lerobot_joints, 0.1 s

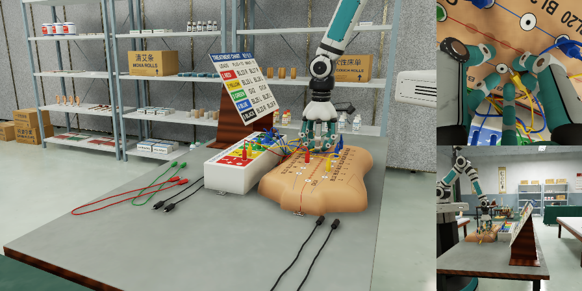R joints -42 37 121 0 21 -66, 381 288 78, 0 0 -100, -30 95 0, 43, tips 0 -40 147, 19 -6 147, 15 20 147, -14 19 147, -20 -6 147. Torso joints 767. Base. Camera -565 947 395, 91 -31 -27, -32 -95 -1
{"j1.pos": -41.9, "j2.pos": 37.0, "j3.pos": 121.3, "j4.pos": -0.1, "j5.pos": 21.5, "j6.pos": -65.7, "grip.pos": 27, "thumb_x.pos": 0.0, "thumb_y.pos": -40.0, "thumb_z.pos": 146.9, "index_x.pos": 19.2, "index_y.pos": -5.9, "index_z.pos": 147.1, "middle_x.pos": 15.0, "middle_y.pos": 19.9, "middle_z.pos": 146.8, "ring_x.pos": -14.2, "ring_y.pos": 19.1, "ring_z.pos": 146.6, "little_x.pos": -19.7, "little_y.pos": -6.3, "little_z.pos": 146.9, "t1.pos": 766.6, "forward.pos": 0.0, "left.pos": 0.0, "turn_left.pos": 0.0}

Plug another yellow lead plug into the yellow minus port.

{"j1.pos": -41.9, "j2.pos": 37.0, "j3.pos": 121.3, "j4.pos": -0.1, "j5.pos": 21.5, "j6.pos": -65.6, "grip.pos": 27, "thumb_x.pos": 0.0, "thumb_y.pos": -39.7, "thumb_z.pos": 146.9, "index_x.pos": 19.6, "index_y.pos": -6.3, "index_z.pos": 146.6, "middle_x.pos": 14.1, "middle_y.pos": 19.3, "middle_z.pos": 146.9, "ring_x.pos": -14.6, "ring_y.pos": 18.6, "ring_z.pos": 147.0, "little_x.pos": -20.3, "little_y.pos": -6.9, "little_z.pos": 146.3, "t1.pos": 766.6, "forward.pos": 0.0, "left.pos": 0.0, "turn_left.pos": 0.0}
